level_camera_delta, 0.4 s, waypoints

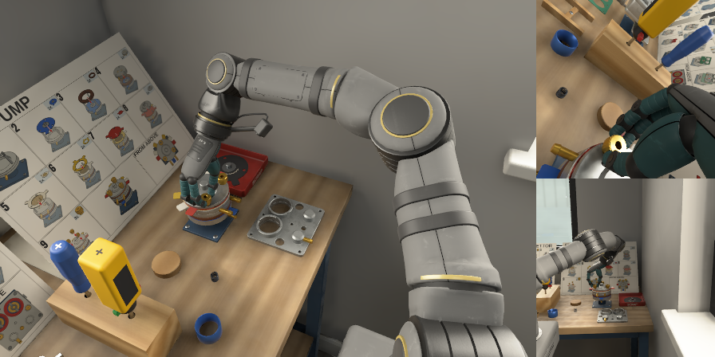R -129 531 512, 1 100 1, -65 2 -76, 12, tips 13 27 104, 20 51 105, 5 50 106. Base. Camera 638, -2 69 72, 100 3 0

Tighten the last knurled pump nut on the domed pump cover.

R501501500500611502488t501516495i498492497m499491496 B500500500
